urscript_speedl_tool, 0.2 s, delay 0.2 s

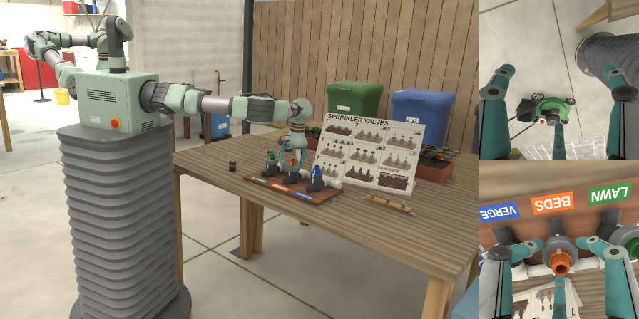R 231 553 1554, -4 100 2, -13 -2 99, 60, tips 0 -37 145, 34 19 147, -33 21 146. L -657 331 2012, 0 100 0, 88 0 -47, 142, tips 0 82 147, 71 -41 147, -71 -41 147. Base. Camera 644, 1 32 95, 100 -2 0

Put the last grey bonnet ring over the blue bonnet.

speedl(in_tool([-0.001, 0.000, -0.042, 0.05, -0.08, -0.04]), a=5) # right
rq_move(124) # right
set_thumb([0.000, -0.027, 0.000]) # right
set_index([0.019, 0.013, 0.004]) # right
set_middle([-0.016, 0.012, 0.002]) # right
speedl(in_tool([0.000, 0.000, 0.000, 0.00, 0.00, 0.00]), a=5) # left
rq_move(0) # left
set_thumb([0.000, 0.000, 0.000]) # left
set_index([0.000, 0.000, 0.000]) # left
set_middle([0.000, 0.000, 0.000]) # left
set_base([0.000, 0.000, 0.00])
